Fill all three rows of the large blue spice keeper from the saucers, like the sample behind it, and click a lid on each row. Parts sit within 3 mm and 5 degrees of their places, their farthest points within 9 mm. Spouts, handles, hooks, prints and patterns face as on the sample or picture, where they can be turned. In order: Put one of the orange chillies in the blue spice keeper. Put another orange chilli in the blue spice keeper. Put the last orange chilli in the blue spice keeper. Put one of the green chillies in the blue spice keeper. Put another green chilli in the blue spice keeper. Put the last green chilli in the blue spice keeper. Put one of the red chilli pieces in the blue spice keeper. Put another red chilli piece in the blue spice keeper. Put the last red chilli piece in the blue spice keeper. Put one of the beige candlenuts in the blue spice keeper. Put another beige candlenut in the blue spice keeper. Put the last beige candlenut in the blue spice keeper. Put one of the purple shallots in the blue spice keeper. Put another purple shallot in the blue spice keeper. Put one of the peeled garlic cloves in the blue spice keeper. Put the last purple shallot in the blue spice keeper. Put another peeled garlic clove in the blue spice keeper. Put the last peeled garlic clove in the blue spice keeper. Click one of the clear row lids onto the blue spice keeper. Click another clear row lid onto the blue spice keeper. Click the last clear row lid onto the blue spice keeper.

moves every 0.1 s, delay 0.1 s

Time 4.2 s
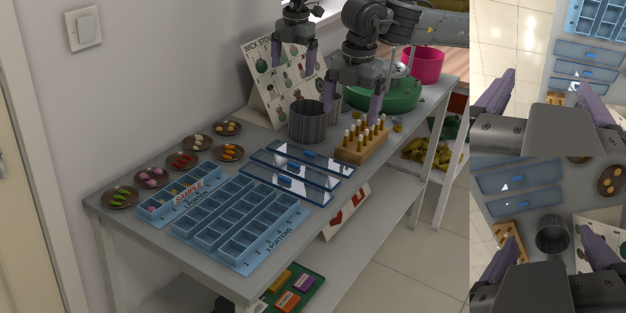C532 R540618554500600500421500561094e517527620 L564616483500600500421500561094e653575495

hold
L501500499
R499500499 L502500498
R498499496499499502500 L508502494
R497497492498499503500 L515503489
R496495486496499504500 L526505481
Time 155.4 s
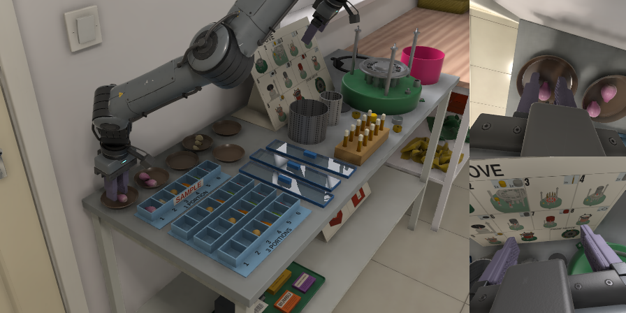C532 R564618629466587535554488583094e659549640 L426676493486599509554500584026e496571456

hold
L499500500
hold
hold
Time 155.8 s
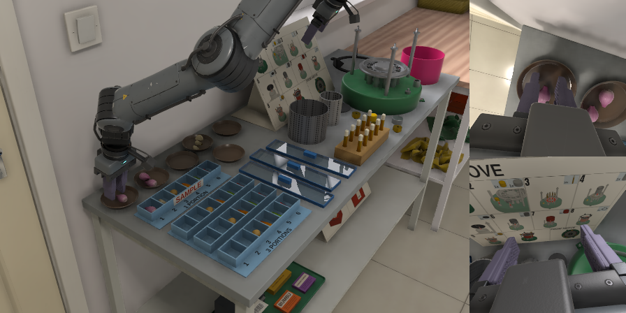C532 R564618629466587535554488583094e659549640 L425676494482598511552500586026e497572454

L501500499
L501500498500499500500
hold
L500501500
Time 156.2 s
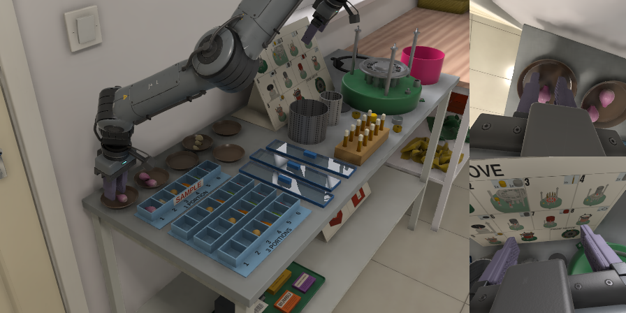C532 R564618629466587535554488583094e659549640 L426676493482598511551500586026e498572454

L500501500500500501484
L500500500
hold
hold
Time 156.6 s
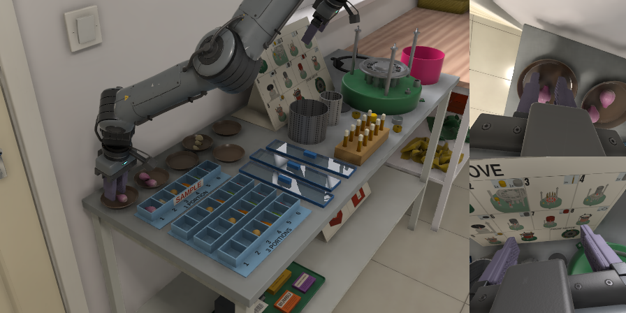C532 R564618629466587535554488583094e659549640 L426676493481598511551500586025e498572453

hold
hold
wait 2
L500498500
L500494500
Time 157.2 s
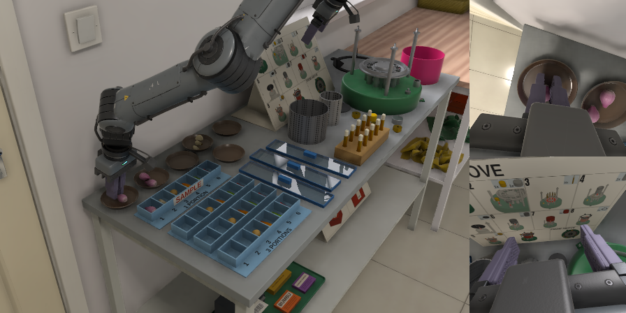C532 R564618629466587535554488583094e659549639 L426675493481598511551500586012e498572453

L500486500
L500479500
L501475499
L503475498
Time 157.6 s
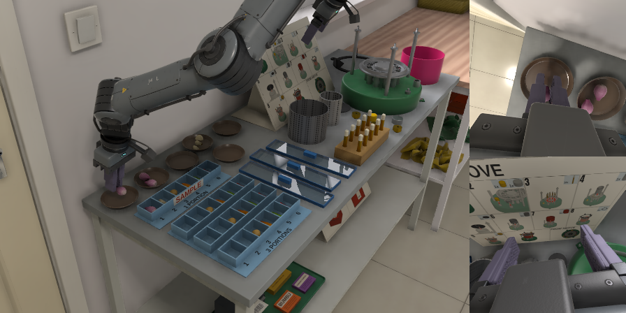C532 R564618629466587535554488583094e659549640 L426669493481598511551500586012e499571449

L508479494
L514485490
L524492483501500501500
L534497476
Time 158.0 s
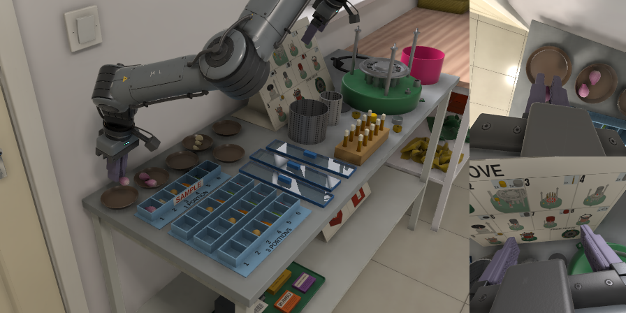C532 R564618629466587535554488583094e659548640 L432660489480597512551500586012e504569437

L544500469501499501500
L548500465502499502500
L552500463502499503500
L554500462501499503500
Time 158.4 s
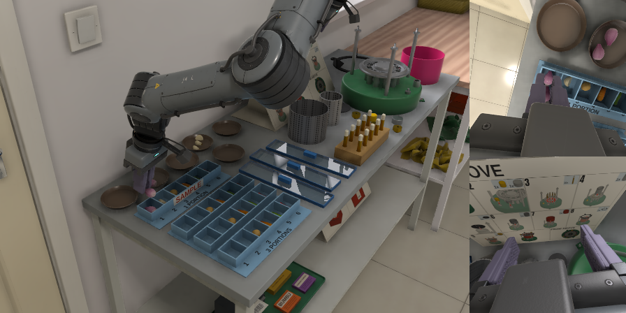C532 R564618629466587535554488584094e659548640 L453660474477596513550500587012e520561417

L555501461501500502500
L555501461501500502500
L554501462502499502500
L553501463502499502500
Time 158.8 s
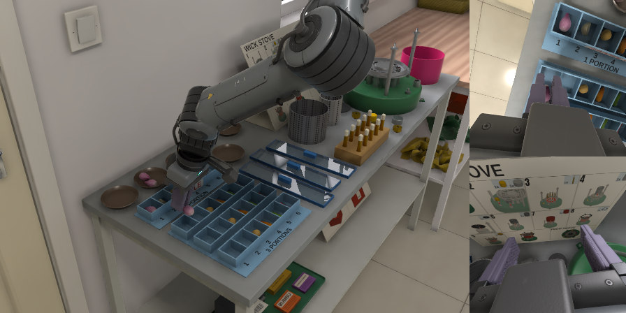C532 R564618629466587535554488584094e659548640 L474660459474595515549500587012e533551405

L547503466501499502500
L539505472500499502500
L530507480
L521509486501500501500
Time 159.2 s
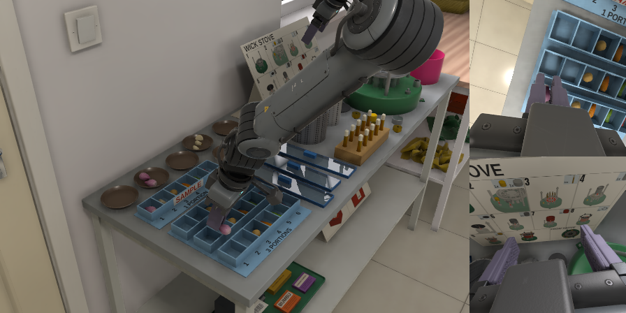C532 R564618629466587535554488583094e659548640 L494661445471594516548500588012e552540398

L511507491
L505505496
hold
L501501500
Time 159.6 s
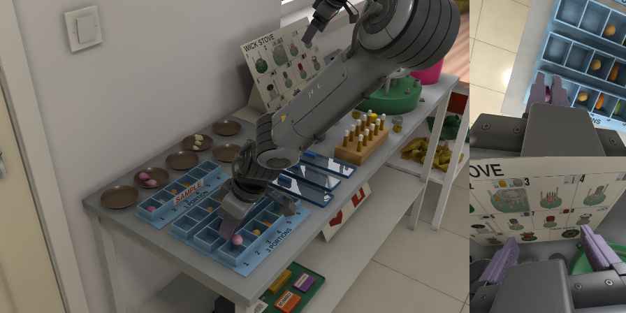C532 R564618629466587535554488583094e659549639 L497664443470594517548500588012e555540398

hold
hold
L500501500502500505500
L500502500505500510500
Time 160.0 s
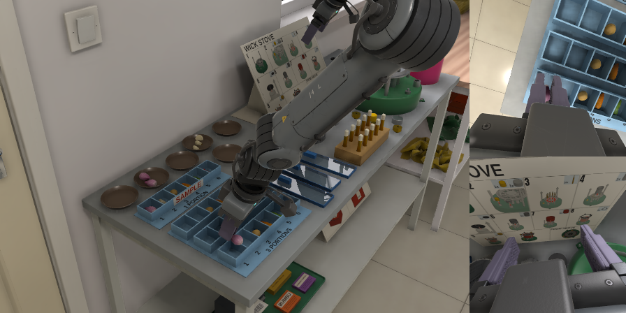C532 R564618629466587535554488583094e659549639 L497664443469594517548500588012e555540398

L503505499509500516500
L502507499511500520500
L502509499511500520500
L502511499510500518500
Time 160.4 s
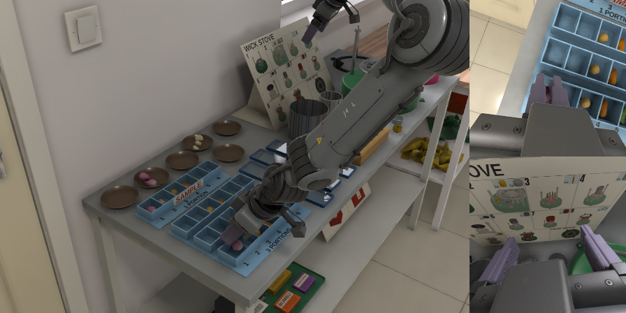C532 R564618629466587535554488583094e659549639 L498667442445578531548500588012e569546404

L502510499506500512500
L501509500503499507500
L500507500
L500506500
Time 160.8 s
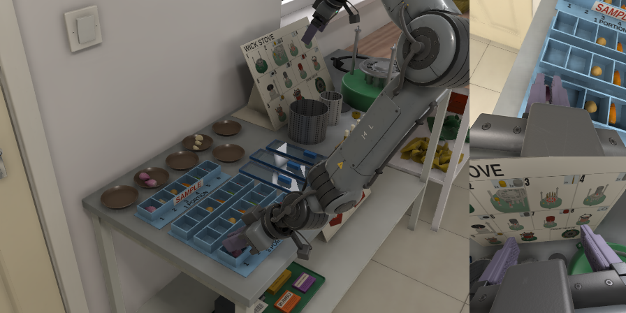C532 R564618629466587535554488583094e659549639 L498670442435568535548500588012e572552409

L498504501
L496503502
L496503502
L497503501500500500503
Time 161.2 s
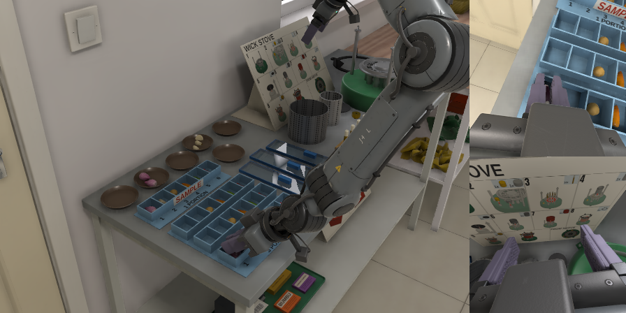C532 R564618629466587535554488583094e659549639 L497672443435568535548500588012e572554410

hold
hold
hold
hold
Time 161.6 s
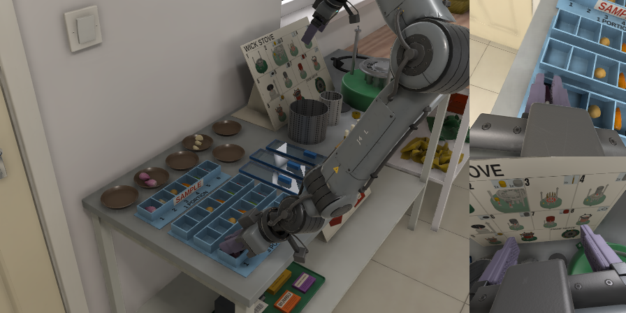C532 R564618629466587535554488583094e659549640 L497673443435568535548500588015e571555410

hold
hold
hold
L500495501
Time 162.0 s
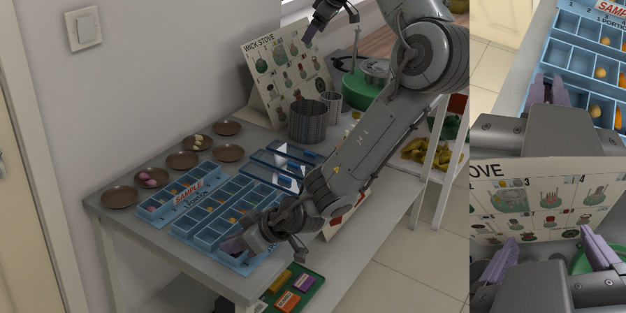C532 R564618629466587535554488583094e659549640 L497673443435568535548500588015e571555410

L500489501
L500482500
L499477500500500500515
L497481503500500499500
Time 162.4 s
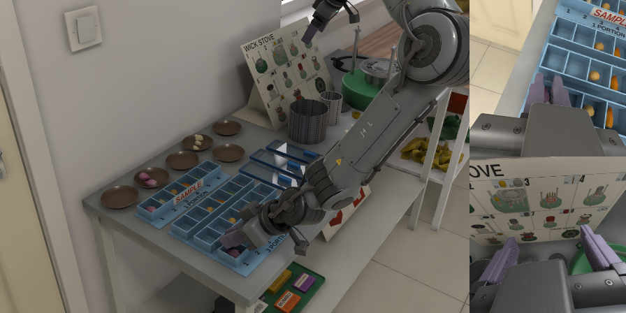C532 R564618629466587535554488583094e659549640 L497667443436568535548500588015e572551408

L493488508499500497500
L486495517497500495500e487498494
L479500525496499492500
L471502535494498489500
